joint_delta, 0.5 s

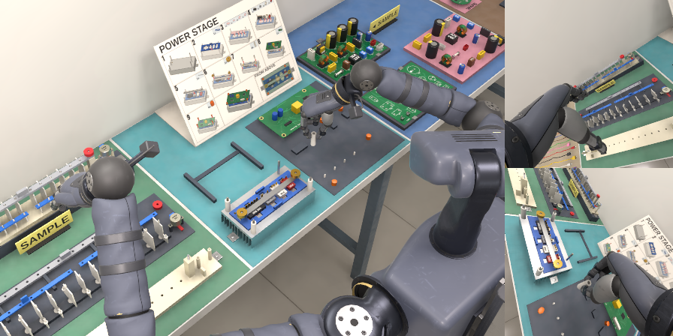R joints 62 50 -50 105 75 -74 3, 557 -194 145, 0 0 -100, 74 67 0, 1, tips 15 36 124, 16 59 125, 7 44 66, -10 41 59, -22 41 53. L joints 98 67 -59 93 74 -97 30, 540 420 353, 0 0 -100, -99 -17 0, 96, tips 15 12 123, 21 -106 124, 4 -106 125, -13 -107 122, -28 -104 102. Torso joints 627. Base. Camera -208 688 1333, 49 -44 -75, -65 -76 1

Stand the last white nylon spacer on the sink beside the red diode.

R537363454452414482577499t501506498i501494498m500500501r500500500l501500500 L500500500501500499501500 B500500500
